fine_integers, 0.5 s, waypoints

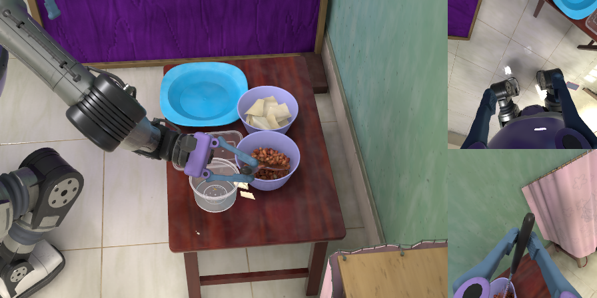R 282 -676 243, 36 -93 -7, -72 -23 -66, 13. L 307 -27 314, 0 0 -100, 0 -100 0, 100. Camera -345 -1166 1271, 48 42 -77, 65 -76 -2
28234,-67578,24277,11948,-17042,18938,1318,30704,-2680,31405,31410,14,1,10000

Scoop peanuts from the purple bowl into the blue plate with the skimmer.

24583,-69208,18560,10298,-19837,20437,30,30705,-2690,31407,31414,13,0,10000
